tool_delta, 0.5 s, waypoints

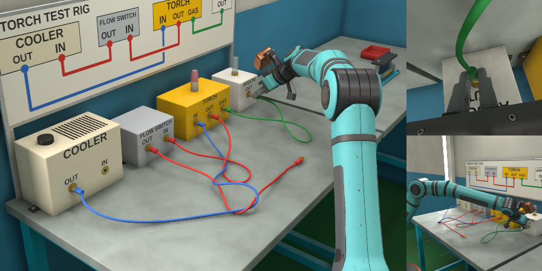R 208 686 1684, -55 72 43, -61 0 -79, 13. Camera 750, 1 45 89, 100 -2 0

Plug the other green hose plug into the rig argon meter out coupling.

R488499513500497500487
